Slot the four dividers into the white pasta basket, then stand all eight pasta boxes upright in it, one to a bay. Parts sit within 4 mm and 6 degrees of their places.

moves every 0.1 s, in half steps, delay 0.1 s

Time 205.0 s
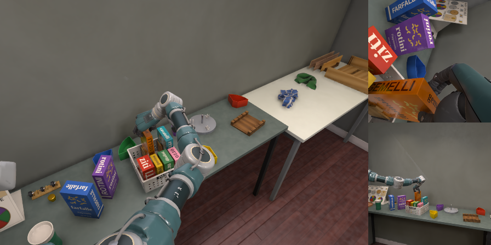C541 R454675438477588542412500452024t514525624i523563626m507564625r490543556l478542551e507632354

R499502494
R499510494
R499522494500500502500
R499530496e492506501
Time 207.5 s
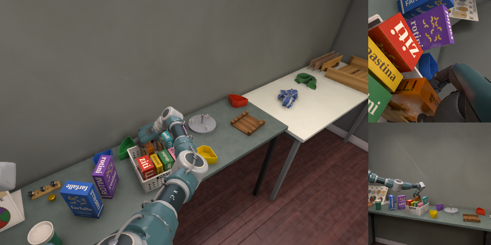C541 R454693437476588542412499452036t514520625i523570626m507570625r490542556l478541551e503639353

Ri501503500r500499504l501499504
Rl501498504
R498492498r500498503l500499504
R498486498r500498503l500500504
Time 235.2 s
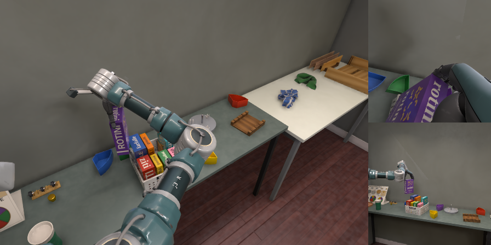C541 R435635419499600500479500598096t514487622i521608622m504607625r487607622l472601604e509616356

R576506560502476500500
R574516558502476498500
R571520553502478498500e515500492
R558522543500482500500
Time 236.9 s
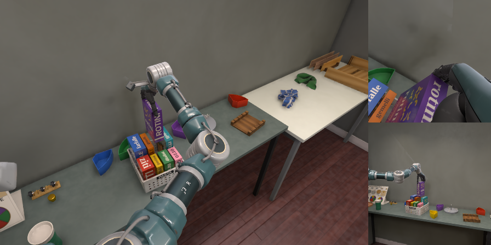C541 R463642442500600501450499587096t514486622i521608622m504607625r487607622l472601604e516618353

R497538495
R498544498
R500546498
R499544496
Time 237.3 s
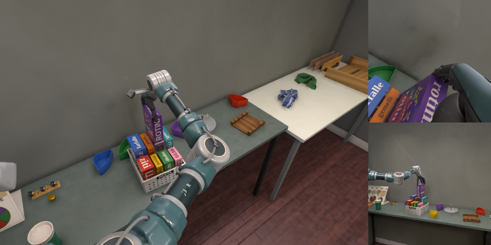C541 R463651442501600502450499587096t515486622i521608622m504607625r488607622l472601604e516622352

R499542496
R499532496
R498518498
R499508496
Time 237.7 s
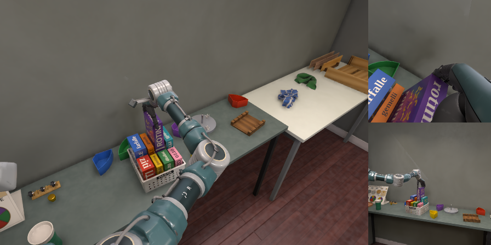C541 R463660442501600502450499587096t515486622i521608622m504607625r488607622l472601604e517626351

hold
hold
Rt499521504i500488503
hold
hold
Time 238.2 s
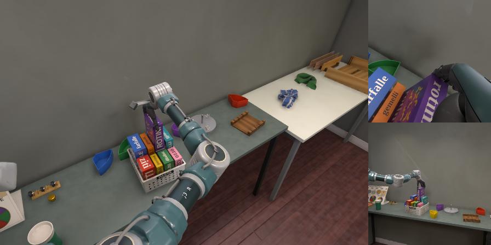C541 R463661442501600502450499587096t515486622i521607622m504606625r488607622l472601604e517626350

R496498497500502498500
R496500497
R496504497
R498508498
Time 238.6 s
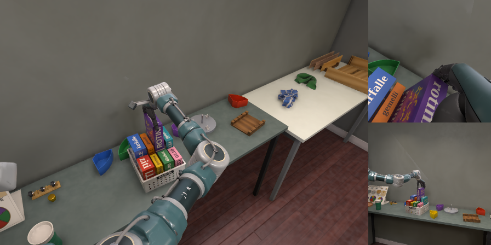C541 R463662442502600502451499587096t515486622i521607623m504606625r488607622l472601604e517626351

R499512496
R499512496
R499514496500500498500
R499516496
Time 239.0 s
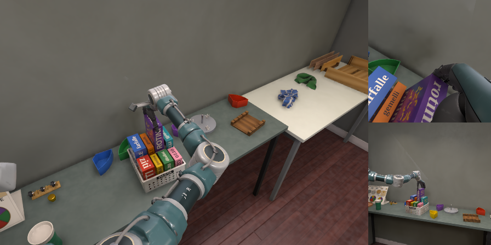C541 R463663442501600502451499587096t515486622i521607622m504606625r488607622l472601604e517627350

R499518496
hold
hold
R499518496
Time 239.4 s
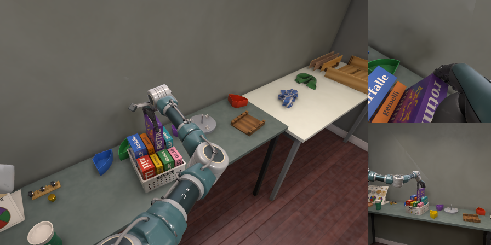C541 R463664443502600502451499587096t514486622i521607622m504606625r488607622l472601604e516627351

hold
R499516496t501521504r500494501
R497504495
R497492495500500500500
R496486497
R499484496e504486501
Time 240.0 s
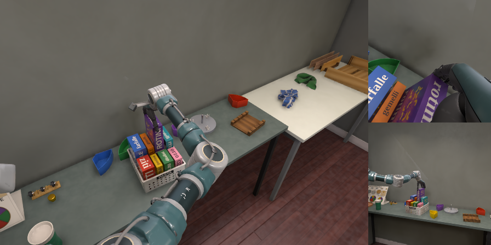C541 R463663443502600501451500587096t516486622i521607622m504606625r487606622l472601604e516627351

R499484494t498520504r500495501e502490500
R499488494e500496500
R499494496
hold
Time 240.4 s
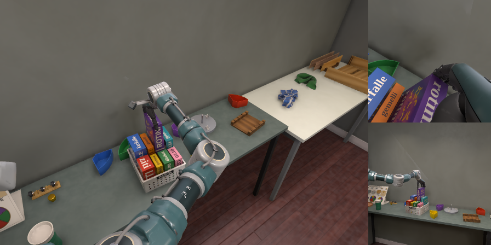C541 R463661443502600502451499587096t516486622i521607622m504606625r487606622l472601604e517625351

Rt497521504
hold
hold
R499498496
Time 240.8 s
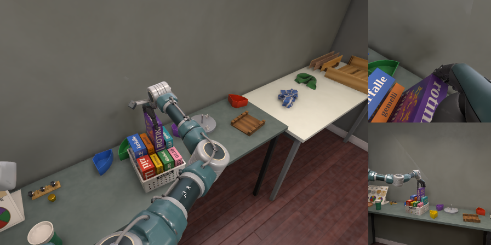C541 R463661443502600502451499587096t515486622i521607622m504606625r487606622l472601604e517625351

R499500496
R499502496
R501504496500498498500
R501508496
R499514496t497521504i501488504m500489502r501495501
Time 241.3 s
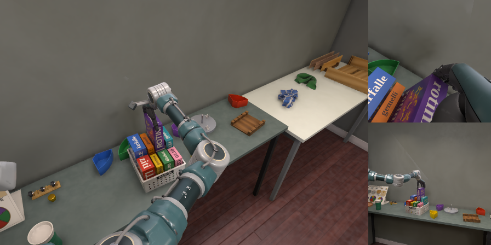C541 R463662443502600502451499587096t515486622i521607622m504606625r487606622l472601604e517625351

R497516495
R498514498
R498510498
R498506498
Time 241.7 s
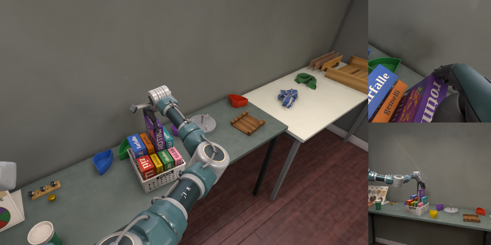C541 R463665443502600502451499587096t515486622i522607623m504606626r488606622l472601604e517627350

hold
R499498496
hold
hold
hold
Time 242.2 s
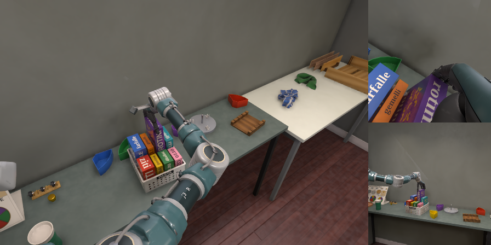C541 R463667443502600502450499587096t515486622i522607623m504606626r488606622l472601604e517627350

R499500496
R499502496502500502500
R498506498
R500508498500500502500
R498512498
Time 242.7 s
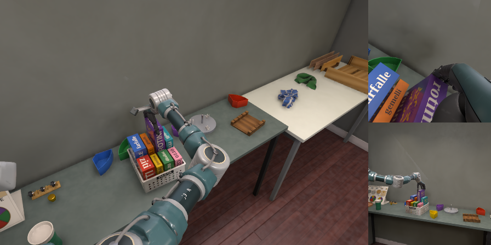C541 R463668443501600502451498587096t514486622i522607623m504606626r488606622l472601604e517628350

R499510496
R499506496
hold
R500506498
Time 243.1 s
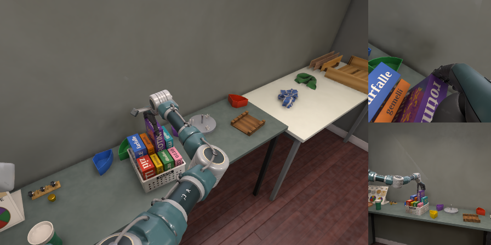C541 R463669443501600502450498587096t514485622i522607623m504606626r488606622l472601604e517629350

hold
Rt499521504i499488503m500490501r500494502
hold
R499500496
R499492496
R498488498
R499484496
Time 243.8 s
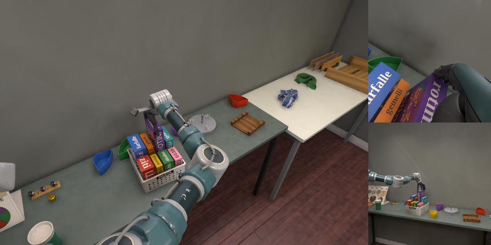C541 R463669443501600502451499587096t515486622i521607623m504606626r487606622l472601604e517629350

R497484495
R499488496
hold
hold
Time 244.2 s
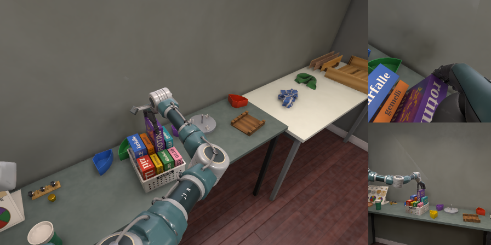C541 R463667443501600502450499587096t515486622i521607623m504606626r487606622l472601604e517628350

hold
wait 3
R497500495
R497504495
R498508498
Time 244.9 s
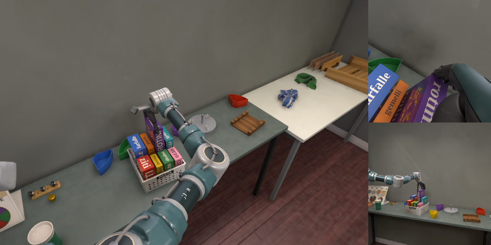C541 R463667443501600502451499587096t515486622i521607623m504606626r487606622l472601604e517628350

R498512498
R499510496
R497506495
hold
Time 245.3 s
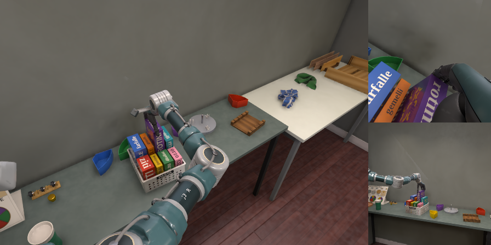C541 R463670443501600502450499587096t515486622i521607623m504606626r487606622l472601604e517629350

hold
R498498498
hold
R499498496
R499502496
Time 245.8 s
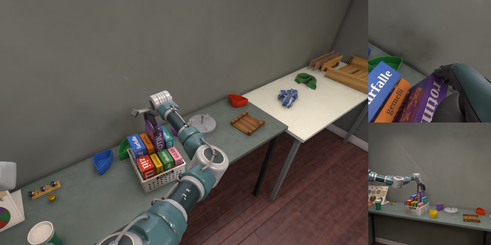C541 R463670443501600502450499587096t515486622i521607623m504606626r487606622l472601604e517629350

R499508496
R501520496
R501530496
R499542496t497521504m500489501
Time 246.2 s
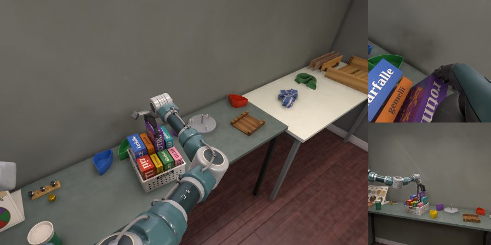C541 R463675443501600502450499587096t515486622i521607623m504606626r487606622l472601604e517631349

R499546496
R499544496
R499538496
R499528496
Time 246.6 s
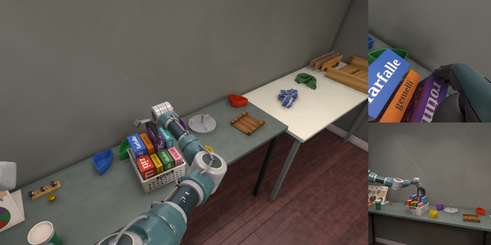C541 R463684442501600502451499587096t514485622i521607623m504606626r487606622l472601604e516634349

R499520496
R498510498
R498506498
hold
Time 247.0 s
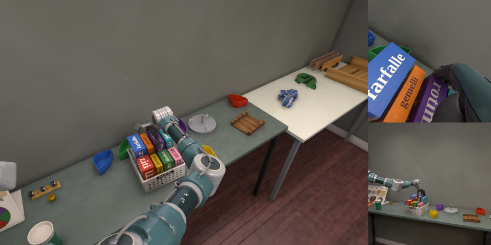C541 R463688443501600502451499587096t514485622i521607623m504606626r487606622l472601604e515637348

hold
R499500496t499516504i500492503m500492501r500496501
Rt500505502i500497501m500497501r500499500l500501500
Rt500499500i500500499m500501500r500501500
Ri500501499m500501499r500502499
Rt500501500i500502499m500502498r500502499l500502499
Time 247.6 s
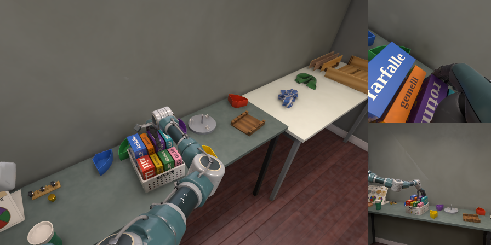C541 R463688443501600502451498587096t514482621i521608622m504607626r487607622l472601604e515637348

Rt500501500i500502499m500502498r500502498l500502499
R499498496502500500500t501497499i500506497m500505497r500505497l500506496
Rt501493495i500510493m500508495r500508495l501506496e502494502
Rt501496497i500508495m500506497r500505497
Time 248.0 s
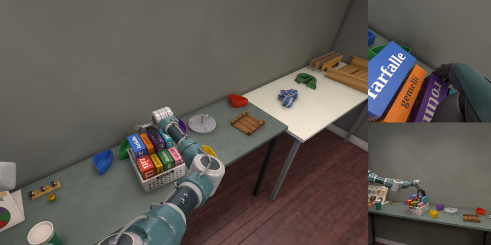C541 R463689442501600502450498587096t514482620i521612620m504610623r487610620l472604602e515637348

Rt500499498i500503498m500502499l500504497
Rt500502501i500498502l499504497
Ri500496503m500499500
R498498498i500496503
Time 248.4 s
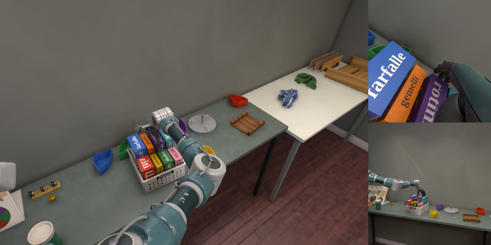C541 R463689442501600503451498587096t515478618i521618616m504615621r487615617l473608599e516636348

Ri500497502
hold
R498492498
R498484498
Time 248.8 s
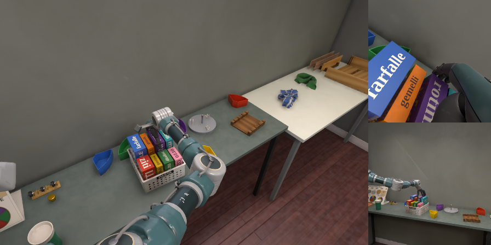C541 R463689442501600503451498587096t515479619i521614619m504615620r487615617l473610598e516636348

R499472496
R499460496
R499440496
R496426497
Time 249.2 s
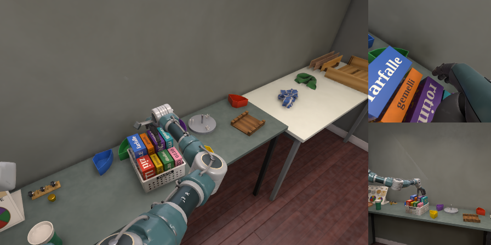C541 R463683442501600503451498587096t515479619i521614620m504615620r487615617l472610598e516634348

R498422498
R499428496
R499444496
R498464498
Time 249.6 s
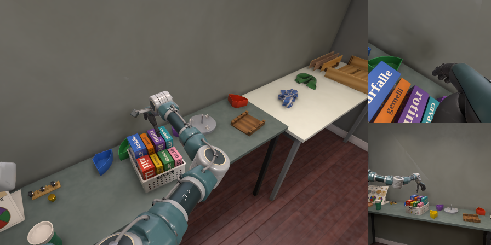C541 R463668442501600503451498587096t515479619i521614620m504615620r487615617l472611598e517629349

R498484498
hold
R499498496
hold
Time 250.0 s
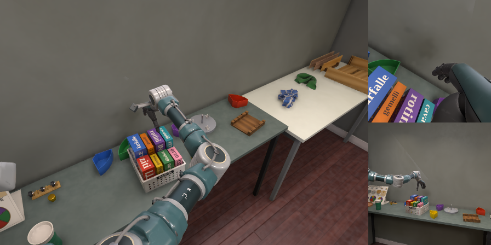C541 R463663442501600503451498587096t515479619i521614620m504615620r487615617l472611598e517627350

hold
hold
hold
hold
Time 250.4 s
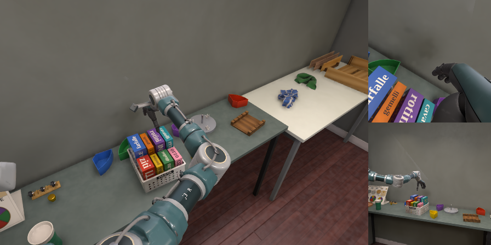C541 R463663442501600503451498587096t515479619i521614620m504615620r487615617l472611598e517627350

hold
hold
hold
hold
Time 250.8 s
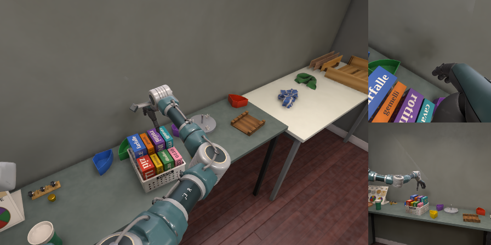C541 R463663442501600503451498587096t515479619i521614620m504615620r487615617l472611598e517627350

done
